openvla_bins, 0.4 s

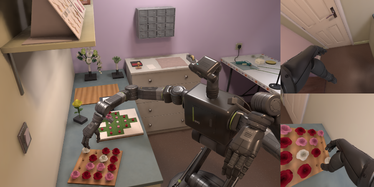R -280 297 1278, 1 88 48, -72 34 -61, 52, tips 15 13 125, 24 80 125, 7 81 125, -10 40 66, -21 39 60. L 315 233 718, 3 88 48, 74 -33 58, 96, tips 15 12 123, 21 -106 124, 4 -106 125, -13 -107 122, -28 -104 102. Base. Camera 973, -3 -88 -48

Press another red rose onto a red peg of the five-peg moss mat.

128 151 115 127 132 128 139 128 128 128 128 128 128 128 128 128 128 128 128 128 128 128 128 128 128 128 128 128 255 128 128 128 128 128 128 128 128 128 128 128 128 128 128 128 128 128 128
